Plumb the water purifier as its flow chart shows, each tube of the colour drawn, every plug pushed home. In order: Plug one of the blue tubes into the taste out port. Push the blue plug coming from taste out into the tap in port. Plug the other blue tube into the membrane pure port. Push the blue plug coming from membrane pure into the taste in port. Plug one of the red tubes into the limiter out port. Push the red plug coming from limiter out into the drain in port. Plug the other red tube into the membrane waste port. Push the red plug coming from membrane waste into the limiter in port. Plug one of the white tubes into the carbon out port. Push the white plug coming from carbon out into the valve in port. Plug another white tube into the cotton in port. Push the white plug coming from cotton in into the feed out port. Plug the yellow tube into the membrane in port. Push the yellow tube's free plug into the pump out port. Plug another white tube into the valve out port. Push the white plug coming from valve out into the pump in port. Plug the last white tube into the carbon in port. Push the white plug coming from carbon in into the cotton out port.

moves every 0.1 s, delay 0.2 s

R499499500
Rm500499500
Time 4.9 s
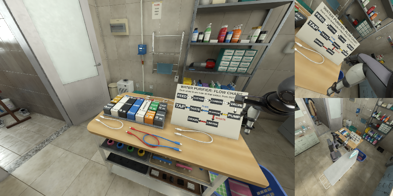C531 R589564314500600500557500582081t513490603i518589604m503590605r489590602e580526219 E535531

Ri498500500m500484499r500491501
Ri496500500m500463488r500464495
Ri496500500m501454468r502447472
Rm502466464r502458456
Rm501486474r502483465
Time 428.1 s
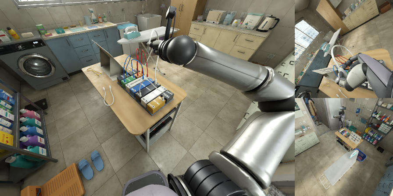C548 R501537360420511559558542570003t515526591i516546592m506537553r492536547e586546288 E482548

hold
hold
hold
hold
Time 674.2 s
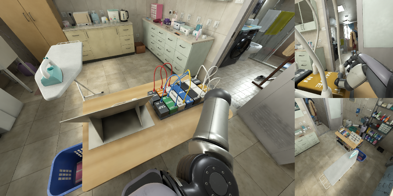C548 R629633392490547588593473525012t515522591i514557591m506537561r492534554e568571313 E472548

R514494471500497512500m499500501
R520494462500496516500
R521494459500495518500
R519496464499496516500
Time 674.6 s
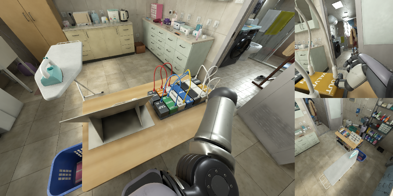C548 R633631385483546587594482528012t514522591i514557591m505537562r492533555e571568312 E472548

R514497473499497512500
R507498485499498507500
R503498493500499503500
hold
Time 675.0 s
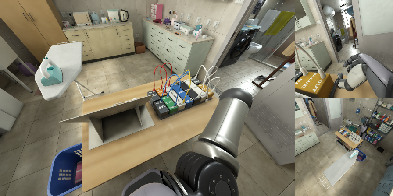C548 R639630374472543586595499532012t514522591i514557591m505537562r492533555e577565307 E472548

hold
R499499500
R498499500t500499500i500501500
R495499499499498498500
R491499499498495496500
R485498499496491493500
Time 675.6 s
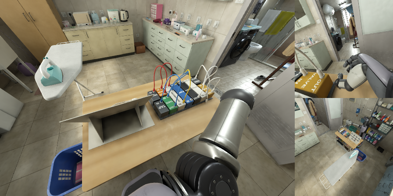C548 R639630373470542586594500533013t514522591i514557591m505537562r492533555e578565306 E472548

R481498499495488490500
R478498499494486487500
R477499499494485485500
R477505500495486486500
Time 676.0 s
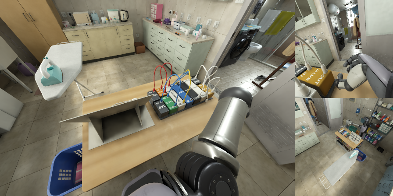C548 R635629373466547581591495541014t514521591i514558591m505537562r492533555e576563307 E472548

R478514500496487488500
R480527500497491491500
R482537499498494494500
R487537499499497497500
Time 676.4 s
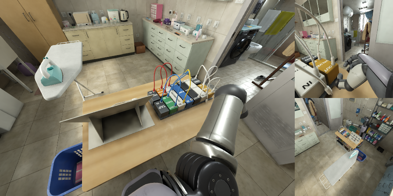C548 R628631372462558572582484556014t514521591i514558591m505537562r492533555e573563310 E472548

R491529499500498498500
R495516499
R497506499
hold
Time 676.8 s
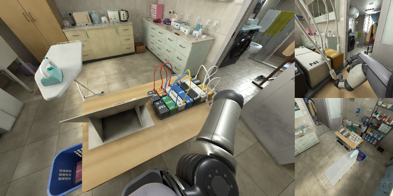C548 R623644372462561569577481560014t514521591i514558591m505537562r492533555e575569309 E472548

hold
hold
R495501504
R492502510500500501500
R488503515
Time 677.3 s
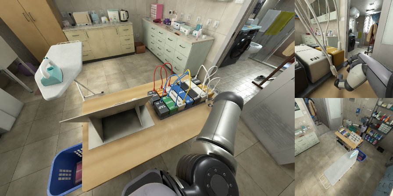C548 R622646372462562569577480561014t514521591i514558591m505537562r492533555e576571308 E472548

R488503516
R489503512
R492502509
hold
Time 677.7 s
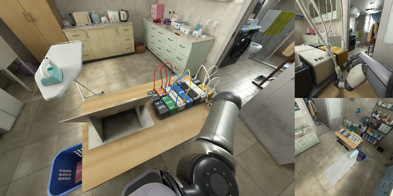C548 R619647376461561569577481561014t514521591i514558591m505537562r492533555e575571309 E472548

hold
hold
Rt500504500i500496500
Rt500505500i500495500
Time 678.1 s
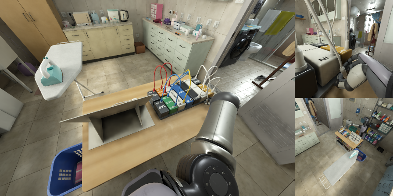C548 R617648379461561569577481561014t514521591i514558591m505537562r492533555e574572310 E472548

hold
Ri500495500
Ri500495500
Rt500502500i501495500
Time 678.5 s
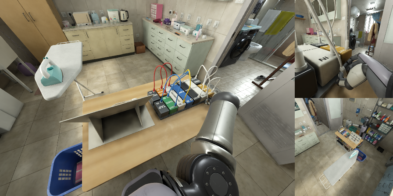C548 R617648379461561569577481561007t514525591i515554592m505536562r492533555e574572310 E472548

Rt500502500i501495500
Rt500500499i500498499
Rt500502498i500497498m500500498r500501499
Rt501505497i501495496m501500497r500500497
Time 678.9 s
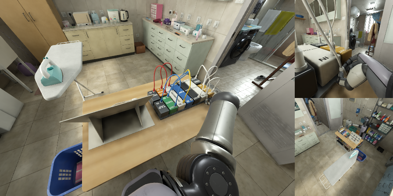C548 R617648379461561569577481561004t514526591i515549593m505536562r492533555e574572310 E472548

hold
Rt501507497i501494497m500500497r500500498
Rr500500498
Rt501506498m500500497r500500498
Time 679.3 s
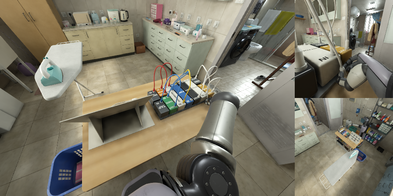C548 R617648379461561569577481561004t515527590i515549591m506537560r492534553e574572310 E472548

Rr500500498
Rm500500497r500500498
R499498499t501508497i502492496r500500498
R499496497500500501500t501513494i502487493m500501498r500501498
